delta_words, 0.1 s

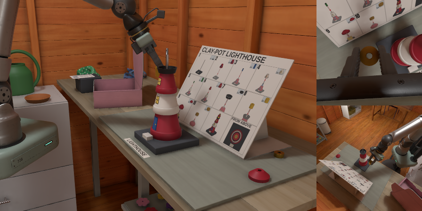R 10 170 992, 52 85 5, 10 0 -99, 30. Base. Camera 392, 0 29 96, 100 -1 0

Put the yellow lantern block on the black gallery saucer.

R right 18 up 39 near 24 cw 2 tipright 1 close 30 B500500500
